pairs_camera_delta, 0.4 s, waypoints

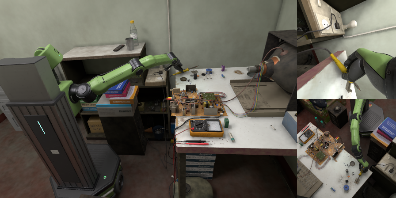R 269 -224 1439, 70 55 46, -15 -52 84, 14, tips 15 32 125, 24 61 125, 6 62 127, -10 43 55. Camera 1380, -10 -84 -53

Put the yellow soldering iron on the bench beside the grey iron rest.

position x=+2 y=+5 z=+4 rotation rx=+0.1 ry=+0.4 rz=-0.8 grip=-14 thumb thumb_x=+2 thumb_y=+16 thumb_z=-5 index index_x=-1 index_y=-8 index_z=-3 middle middle_x=+0 middle_y=-8 middle_z=-3 ring ring_x=+0 ring_y=-1 ring_z=+1
